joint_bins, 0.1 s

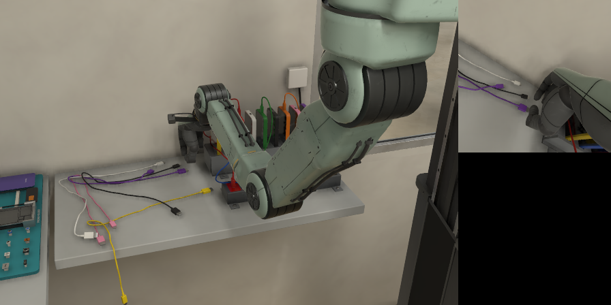R joints 68 33 77 1 -72 9, 378 -648 891, 11 3 -99, 27 -96 0, 6, tips 22 39 129, 24 74 130, 8 53 90, -14 48 79. Torso joints 645. Camera 285 672 1612, -2 -88 -47, -100 3 -1

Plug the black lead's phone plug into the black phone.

128 128 128 128 128 128 14 128 128 128 128 128 128 128 128 128 128 128 128 128
